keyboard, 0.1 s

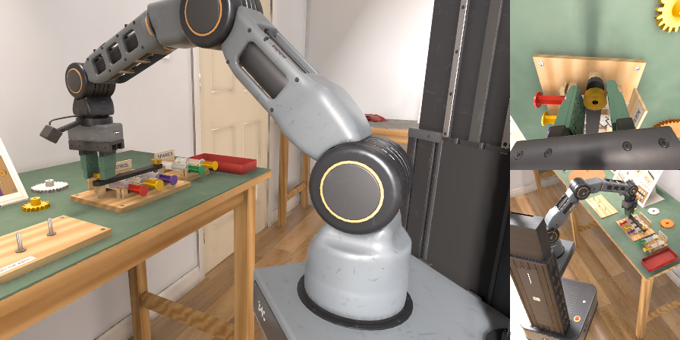R -329 189 729, 0 100 0, -97 0 25, 30. Base. Camera 259, 0 24 97, 100 -1 0

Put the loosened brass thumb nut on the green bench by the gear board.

> x14
